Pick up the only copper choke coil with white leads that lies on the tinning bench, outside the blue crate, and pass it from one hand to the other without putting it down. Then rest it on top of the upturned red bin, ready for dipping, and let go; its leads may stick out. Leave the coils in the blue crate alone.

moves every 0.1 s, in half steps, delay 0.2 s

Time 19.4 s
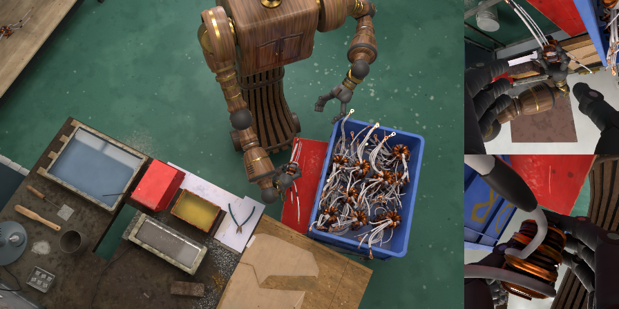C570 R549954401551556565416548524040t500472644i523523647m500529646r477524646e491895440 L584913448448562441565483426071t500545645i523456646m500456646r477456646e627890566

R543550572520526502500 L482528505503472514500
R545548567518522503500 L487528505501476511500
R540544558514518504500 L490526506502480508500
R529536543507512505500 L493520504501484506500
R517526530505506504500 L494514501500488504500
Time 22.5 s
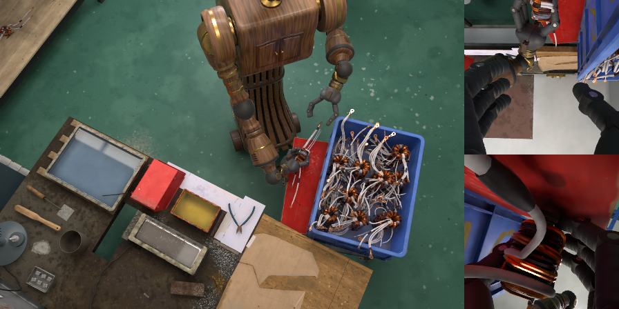C570 R563976424565546560424537554040t500471644i523522646m500529645r477524646e494902453 L579923449459557429585495447071t500545645i523456646m500456646r477456646e596897576

hold
hold
hold
R499498498499500503500
R499498498501500506500
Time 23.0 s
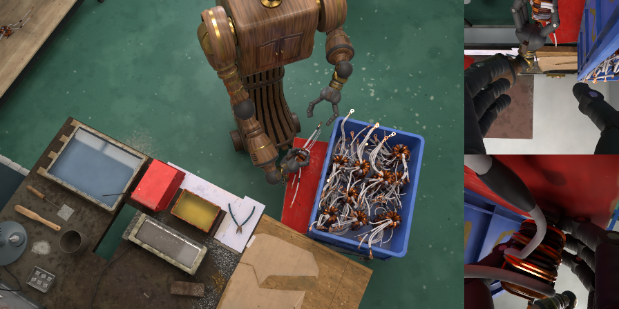C570 R563976424565546560424537554040t500471644i523522646m500529645r477524646e494902453 L579923449459557429585495447071t500545645i523456646m500456646r477456646e596897576

R502498499502500508500
R503498501503500510500
R503498498503500510500
R503498498502500508500
R502498499501500506500
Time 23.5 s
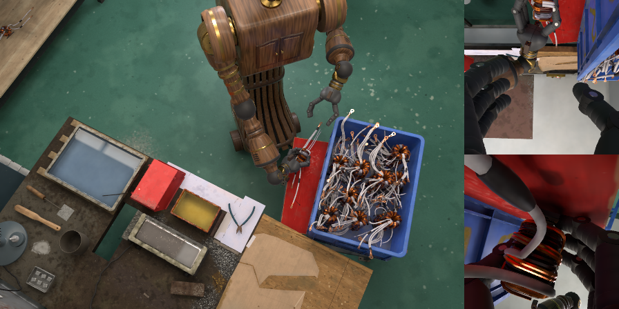C570 R564976424562549562422530555040t500471644i523522646m500529645r477524646e496901452 L579923449459557429585495447071t500545645i523456646m500456646r477456646e596897576

R498500501
R498502501
hold
R500496500
hold
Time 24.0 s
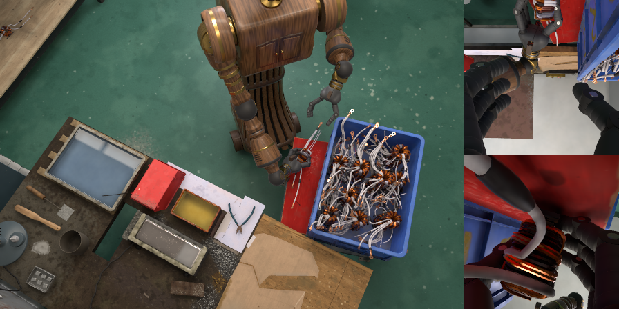C570 R564976424560550562421527555040t500471644i523522646m500529645r477524646e497900452 L579923449459557429585495447071t500545645i523456646m500456646r477456646e596897576

hold
hold
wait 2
R500500500t500523493i500486495m500483494r500481493
Rt500509498i500495498m500493498r500493498
Rt500499500i500501500m500501500r500501500
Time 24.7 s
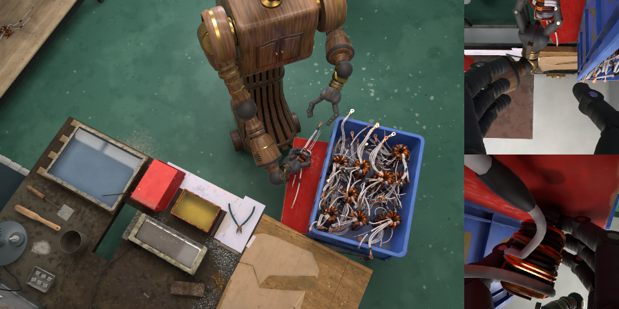C570 R564976424560550562421527555040t500471644i523522646m500529645r477524646e497900452 L579923449459557429585495447071t500545645i523456646m500456646r477456646e596897576

Rt500498500i500502500m500502500r500502500
Rt500497500i500503500m500503500r500503500
Rt500496500i500505500m500504500r500503500
Rt500488500i500519500m500511501r500514500
Rt500480500i500528500m500516501r500519500
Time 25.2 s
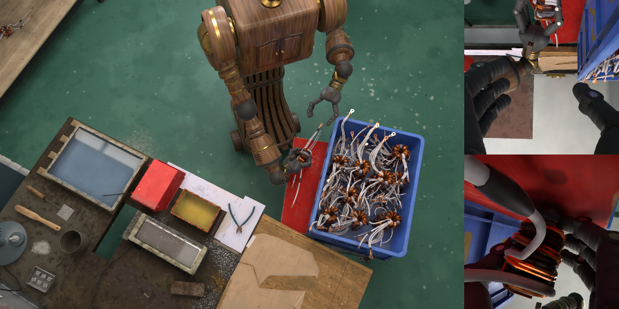C570 R565976424560550562421527555049t500467644i523524646m500533645r477528647e497900452 L579923449459557429585495447071t500545645i523456646m500456646r477456646e596897576

Rt500479500i500531499m500512501r500516500
Rt500482499i500530498m500506500
R495506503t500496500i500528498
Rt500504501i500526499
Rt500507501i500524499
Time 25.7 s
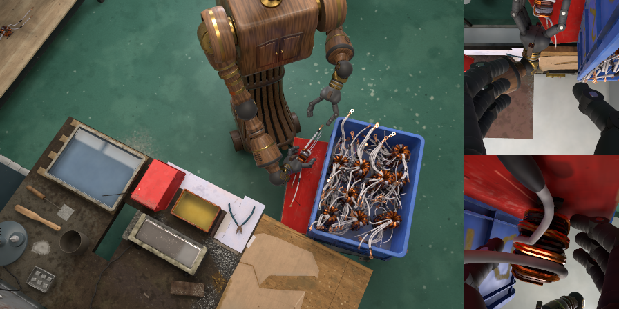C570 R565975423560550562421527555083t500445644i523542645m500546647r477545647e497900452 L579923449459557429585495447071t500545645i523456646m500456646r477456646e596897576

Ri500524499
Ri500524499
R494508506i500524499
R494508506i500524498
R494508506i500523498
